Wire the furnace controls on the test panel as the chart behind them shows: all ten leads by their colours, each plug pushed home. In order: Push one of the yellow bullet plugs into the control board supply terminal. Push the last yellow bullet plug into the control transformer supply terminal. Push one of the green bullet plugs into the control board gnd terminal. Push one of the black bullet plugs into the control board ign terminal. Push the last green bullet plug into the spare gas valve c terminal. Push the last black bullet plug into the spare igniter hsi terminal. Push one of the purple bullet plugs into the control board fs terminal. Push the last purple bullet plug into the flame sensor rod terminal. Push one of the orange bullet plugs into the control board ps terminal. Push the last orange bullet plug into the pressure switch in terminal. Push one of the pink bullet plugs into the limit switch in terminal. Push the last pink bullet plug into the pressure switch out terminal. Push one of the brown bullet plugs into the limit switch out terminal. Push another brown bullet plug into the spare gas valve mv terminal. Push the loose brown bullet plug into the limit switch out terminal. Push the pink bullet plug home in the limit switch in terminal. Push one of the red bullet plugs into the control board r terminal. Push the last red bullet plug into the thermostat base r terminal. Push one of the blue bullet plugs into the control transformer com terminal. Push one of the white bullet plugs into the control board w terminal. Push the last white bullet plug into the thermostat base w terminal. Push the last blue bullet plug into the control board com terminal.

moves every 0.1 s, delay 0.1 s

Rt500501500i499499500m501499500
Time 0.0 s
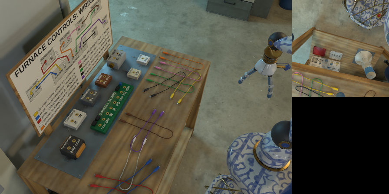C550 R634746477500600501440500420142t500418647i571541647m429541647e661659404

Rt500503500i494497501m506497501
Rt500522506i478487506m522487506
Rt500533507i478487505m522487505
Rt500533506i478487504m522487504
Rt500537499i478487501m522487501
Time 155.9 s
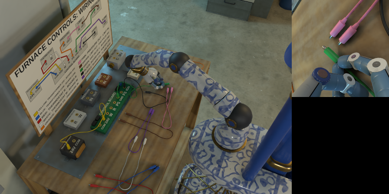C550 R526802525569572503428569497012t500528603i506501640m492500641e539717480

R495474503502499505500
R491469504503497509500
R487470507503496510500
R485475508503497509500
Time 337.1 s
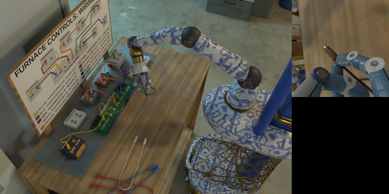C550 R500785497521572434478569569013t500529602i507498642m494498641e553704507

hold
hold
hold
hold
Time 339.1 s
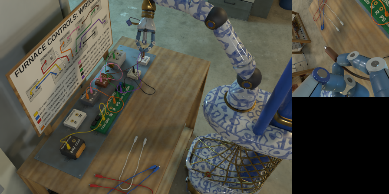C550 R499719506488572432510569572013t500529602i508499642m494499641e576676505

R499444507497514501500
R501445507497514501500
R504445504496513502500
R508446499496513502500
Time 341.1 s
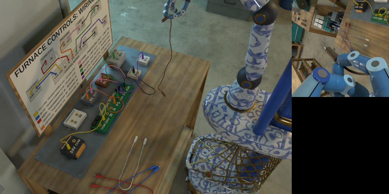C550 R524665491451562438539579548013t500529602i508499642m494499641e616658487

hold
hold
hold
hold
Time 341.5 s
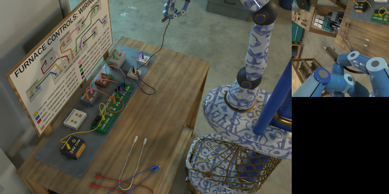C550 R524665491451562438538579548013t500529602i508499642m494499641e616658487

hold
hold
hold
hold
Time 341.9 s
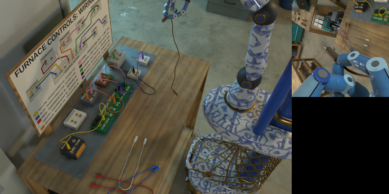C550 R524665491451562438538579548013t500529602i508499642m494499641e616658487

hold
hold
hold
hold
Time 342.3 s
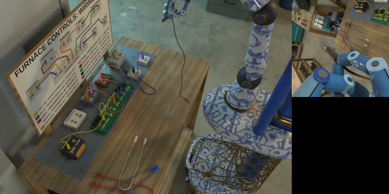C550 R524665491451562438538579548013t500529602i508499642m494499641e616658487

hold
hold
hold
hold
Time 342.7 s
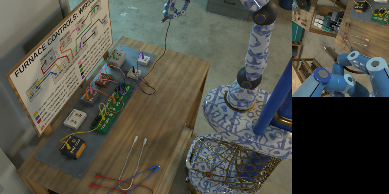C550 R524665491451562438538579548013t500529602i508499642m494499641e616658487

hold
hold
hold
hold
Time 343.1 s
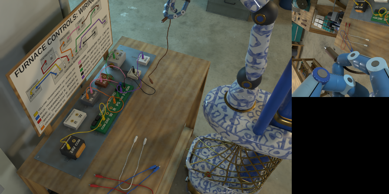C550 R524665491451562438538579548013t500529602i508499642m494499641e616658487

hold
hold
hold
hold
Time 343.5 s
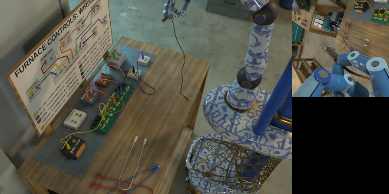C550 R524665491451562438538579548013t500529602i508499642m494499641e616658487

hold
hold
R505501508501500500500
R510502517502500500500
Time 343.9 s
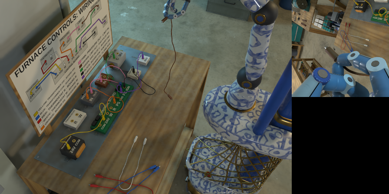C550 R524665491451562438538579548013t500529602i508499642m494499641e616658487

R517504527505499500500
R521506534509497499500
R524511539515494498500
R525518541520492498500
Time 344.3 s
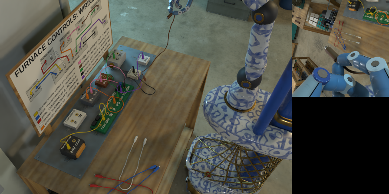C550 R530667502452566442538575555013t500529602i508499642m494499641e615658489

R524525539524488498500
R522532536525486499500
R517540530523484500500
R514547523520482501500
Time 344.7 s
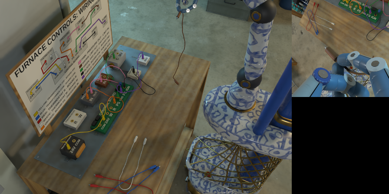C550 R540678519461582459528553580013t500529602i508499642m494499641e615658490

R509551517518482502500
R505553515516482503500
R504552517514482503500
R503551521513482504500
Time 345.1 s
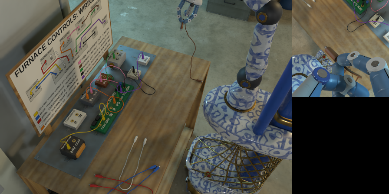C550 R545699528466590472503531595013t500529602i508499642m494499641e620658487

R501549526513481505500
R500546529512481505500
R499543534512482505500
R498541537512482505500
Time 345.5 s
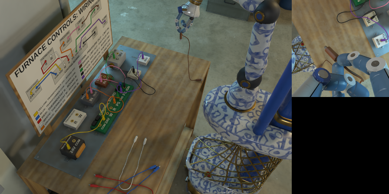C550 R545720539467592479474513596013t500529602i508499642m494499640e617658489

R493538539512482505500
R486536539511482505500
R477533537511482504500e466513524
R467529532512481504500
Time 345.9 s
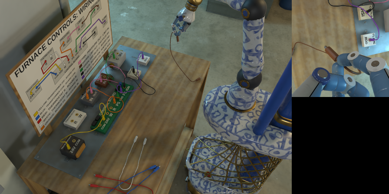C550 R542737555465592484449496586013t500529602i508499642m494499641e606661499

R457524525512481505500
R452520521512482505500
R449516516512483506500
R446512511512483507500
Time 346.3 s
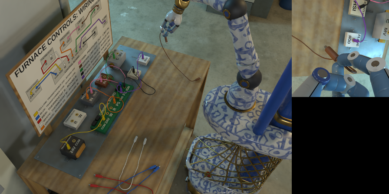C550 R526748567464593489428480566013t500529602i508499642m494499641e592668509

R445509508512483508500
R444508507512484510500
R444509505512486512500
R445511504512487514500
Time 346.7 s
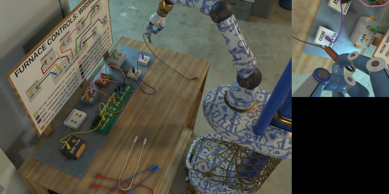C550 R503753572457590494417463542013t500529602i508499642m494499641e581677515

R446514504512489517500
R447518505511492518500
R450522505509495516500
R455526504507497512500
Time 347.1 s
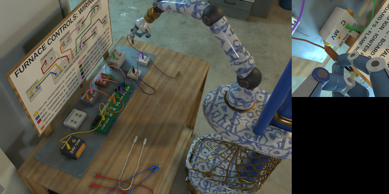C550 R479759574439579500422440520013t500529602i508499642m494499641e575685521

R464527502504499508500
R473525502502500505500
R482520501
R488515500500500502500
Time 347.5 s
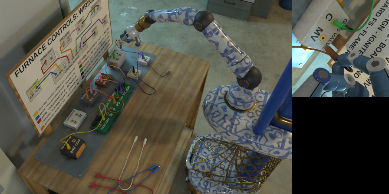C550 R464770575431572503429431513013t500529602i508499642m494499641e568697527

R494508499
hold
R500500500
hold
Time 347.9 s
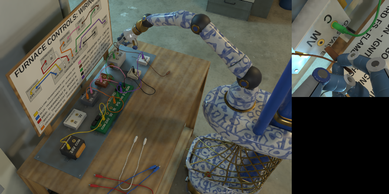C550 R461774575430571503430430513013t500529602i508499642m494499641e566701528

R500501500
R499506501502500499500
R498510501503500498500e491506496
R497511501
